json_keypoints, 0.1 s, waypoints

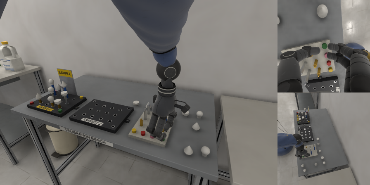R 552 -689 51, 0 1 -100, -96 27 0, 19, tips 0 -22 159, 15 20 160, -15 20 160. Base. Camera 101 -799 462, 81 38 -45, 42 -91 -2
{"arm": {"points": [551.8, -690.4, 171.1, 570.8, -694.4, 51.1, 533.0, -684.0, 51.2], "thumb": [0.0, -21.6, 158.7], "index": [15.2, 20.1, 160.1], "middle": [-15.2, 20.1, 160.1]}, "base": [0.0, 0.0, 0.000]}

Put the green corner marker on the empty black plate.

{"arm": {"points": [550.6, -689.6, 166.2, 570.1, -694.2, 46.3, 532.1, -684.1, 46.2], "thumb": [0.0, -21.5, 158.8], "index": [15.2, 20.4, 160.2], "middle": [-15.2, 20.4, 160.2]}, "base": [0.0, 0.1, 0.000]}
